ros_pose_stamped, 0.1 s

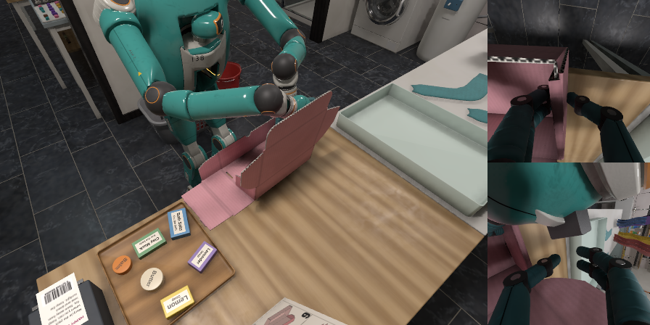R 607 53 935, 11 77 -62, 6 62 78, 23, tips 0 -21 145, 12 19 146, -12 19 146. L 545 29 838, 25 -2 -97, 4 100 -1, 4, tips 0 4 141, 12 -18 149, -12 -18 148. Base. Camera 956 -532 1480, -50 43 -75, 67 75 -2
right_pose: {position: {x: 0.6066, y: 0.0527, z: 0.9348}, orientation: {x: 0.052, y: 0.900, z: 0.432, w: 0.037}}
right_gripper: {position: 0.0233}
right_thumb: {thumb_x: 0.0000, thumb_y: -0.0210, thumb_z: 0.1453}
right_index: {index_x: 0.0115, index_y: 0.0194, index_z: 0.1464}
right_middle: {middle_x: -0.0115, middle_y: 0.0193, middle_z: 0.1462}
left_pose: {position: {x: 0.5445, y: 0.0286, z: 0.8384}, orientation: {x: 0.022, y: 0.992, z: -0.007, w: 0.128}}
left_gripper: {position: 0.0044}
left_thumb: {thumb_x: 0.0000, thumb_y: 0.0037, thumb_z: 0.1413}
left_index: {index_x: 0.0115, index_y: -0.0180, index_z: 0.1488}
left_middle: {middle_x: -0.0115, middle_y: -0.0176, middle_z: 0.1480}
base: {forward: 0.0000, left: 0.0000, turn_left: 0.000}

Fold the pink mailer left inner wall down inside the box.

right_pose: {position: {x: 0.6085, y: 0.0585, z: 0.9221}, orientation: {x: 0.041, y: 0.890, z: 0.451, w: 0.042}}
right_gripper: {position: 0.0238}
right_thumb: {thumb_x: 0.0000, thumb_y: -0.0217, thumb_z: 0.1449}
right_index: {index_x: 0.0115, index_y: 0.0192, index_z: 0.1461}
right_middle: {middle_x: -0.0115, middle_y: 0.0190, middle_z: 0.1457}
left_pose: {position: {x: 0.5442, y: 0.0283, z: 0.8376}, orientation: {x: 0.021, y: 0.992, z: -0.005, w: 0.128}}
left_gripper: {position: 0.0000}
left_thumb: {thumb_x: 0.0000, thumb_y: -0.0073, thumb_z: 0.1340}
left_index: {index_x: 0.0115, index_y: -0.0109, index_z: 0.1471}
left_middle: {middle_x: -0.0115, middle_y: -0.0090, middle_z: 0.1458}
